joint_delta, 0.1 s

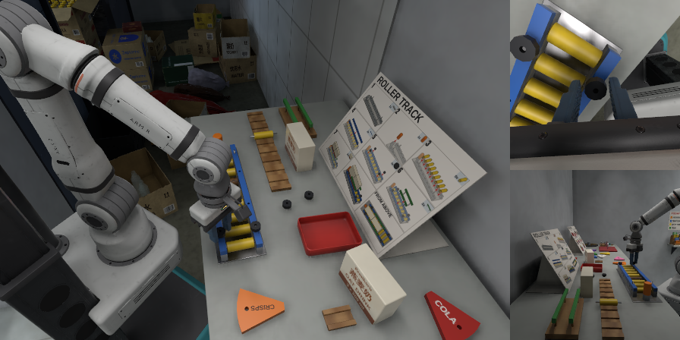R joints 70 -9 137 0 51 -154, 160 -272 66, 0 0 -100, -99 11 0, 33. Torso joints 360. Base. Camera -152 -588 683, 60 41 -69, 56 -83 -1

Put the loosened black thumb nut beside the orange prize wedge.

R500500500500500660500 B500500500
